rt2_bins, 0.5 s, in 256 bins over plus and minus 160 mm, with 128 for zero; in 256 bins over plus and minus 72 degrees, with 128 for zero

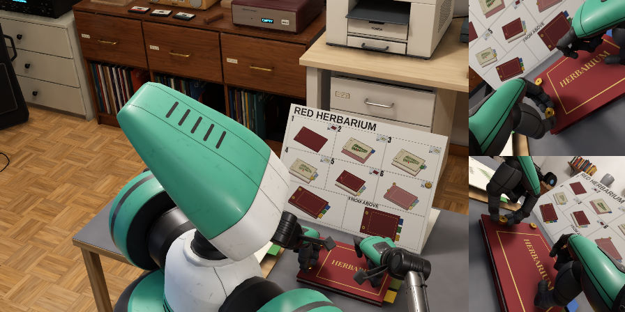R 503 100 26, 10 32 -94, 28 90 34, 29, tips 16 16 107, 16 78 108, 6 44 74, -10 40 66, -21 39 60. L 399 186 35, 0 -1 -100, -89 -46 0, 14, tips 16 -33 124, 23 -62 125, 5 -62 124, -10 -42 56, -22 -42 51. Base. Camera -330 -687 1131, 44 70 -56, 82 -57 -7

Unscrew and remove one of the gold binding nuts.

0 128 128 128 128 128 128 176 128 128 128 128 128 128 128 128 128 128 128 128 128 128 128 128 128 128 128 128 73 212 127 141 133 129 121 130 128 121 131 128 128 128 128 128 128 128 128 128
